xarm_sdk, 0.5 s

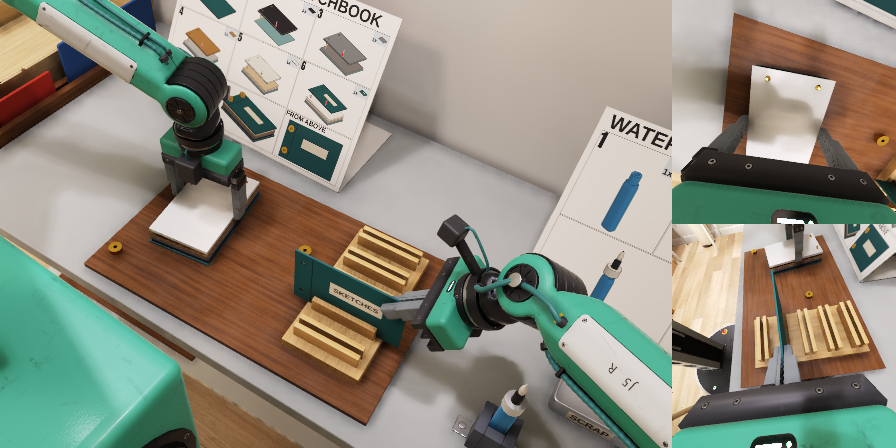R 466 -173 110, -6 70 -71, 100 8 0, 2. L 505 182 48, 1 0 -100, 18 -98 0, 100. Base. Camera 44 -311 771, 57 32 -76, 56 -83 7
right.set_servo_cartesian([466.0, -172.7, 110.5, 179.9, -44.9, 94.7])
right.set_gripper_position(17)
left.set_servo_cartesian([504.9, 181.5, 48.3, -179.9, -0.4, 10.3])
left.set_gripper_position(774)
base.move(0.0, 0.0, 0.0)

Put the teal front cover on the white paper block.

right.set_servo_cartesian([466.0, -172.7, 110.6, 179.9, -44.9, 94.7])
right.set_gripper_position(3)
left.set_servo_cartesian([504.8, 181.9, 43.1, -179.7, -0.4, 10.2])
left.set_gripper_position(698)
